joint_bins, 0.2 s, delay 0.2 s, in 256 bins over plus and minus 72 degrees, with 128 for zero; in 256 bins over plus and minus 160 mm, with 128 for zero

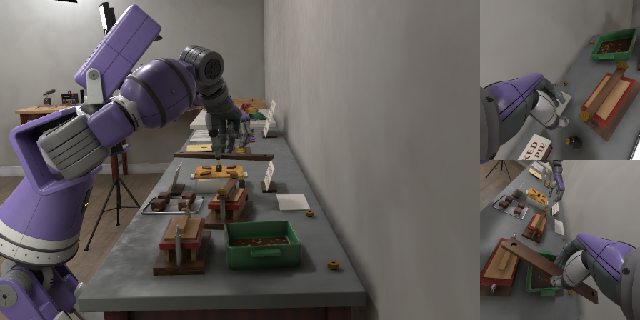R joints 135 69 -79 103 121 -83 -27, 442 -242 289, 3 0 -100, 39 92 1, 21, tips 15 24 125, 24 61 126, 6 61 125, -10 43 56. L joints 127 78 -80 113 98 -71 5, 468 282 218, -1 -1 -100, -85 53 0, 28, tips 15 -25 124, 24 -68 125, 6 -68 125, -10 -40 66. Torso joints 432. Base. Camera 486 -1320 490, -1 98 -20, 100 0 -3

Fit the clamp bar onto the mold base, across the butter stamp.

128 128 128 128 128 128 128 18 128 128 128 128 128 128 128 128 128 128 128 128 128 128 128 128 128 128 128 74 128 128 128 128 128 128 128 128 128 128 128 128 128 128 128 128
